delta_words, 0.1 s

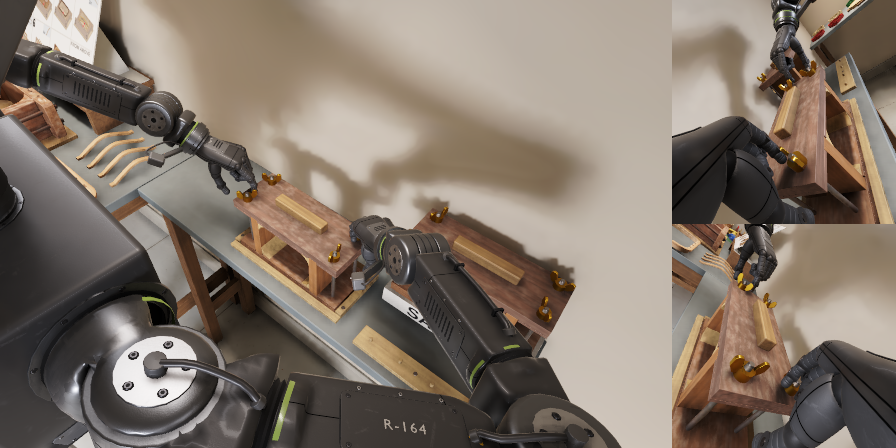R 62 609 492, -10 96 24, -35 -27 90, 35, tips 13 5 105, 12 68 106, 5 36 62, -8 34 55, -18 33 50. L -172 608 645, 25 97 -5, -95 25 20, 34, tips 12 -6 104, 12 -68 105, 6 -36 62, -8 -33 56, -18 -33 50. Base. Camera 761, 2 74 68, 100 -3 0

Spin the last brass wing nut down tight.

R left 6 away 21 tipaway 0 open 1t499500499i501503500m500500499r500499500l501500499 L left 3 down 1 near 22 tipaway 0 open 3t500500500i500494500m500500499r500500500l500500500 B500500500
